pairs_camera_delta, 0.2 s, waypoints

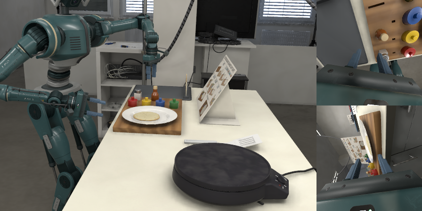R -260 15 1610, 96 21 21, -26 93 27, 50. L -38 -164 1949, -2 95 30, -50 25 -83, 47. Base. Camera 1432, 3 -95 -30

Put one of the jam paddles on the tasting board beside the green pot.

R: position x=+0 y=+0 z=+0 | L: position x=+42 y=-7 z=+29 rotation rx=+0.5 ry=-18.6 rz=-5.9 | base forward=+0 left=+0 turn_left=+0.0
